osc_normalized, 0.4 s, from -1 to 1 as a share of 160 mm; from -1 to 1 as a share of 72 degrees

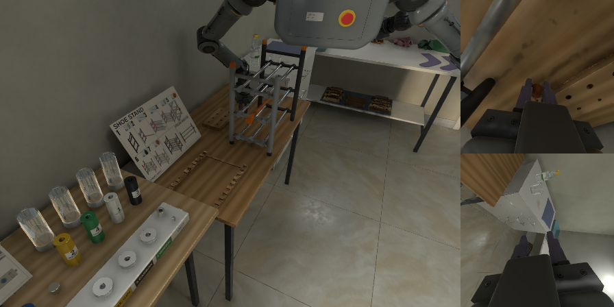R 520 -253 468, 67 55 -50, 37 34 87, 40. L 382 324 39, 9 3 -100, -39 92 0, 23. Base. Camera -1055 100 862, 77 16 -62, 21 -98 0

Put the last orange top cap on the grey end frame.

[0.000, 0.000, 0.000, 0.000, 0.000, 0.000, 0.15, -0.158, 0.001, 0.548, -0.098, 0.047, 0.068, 1.00, 0.000, 0.000, 0.000]
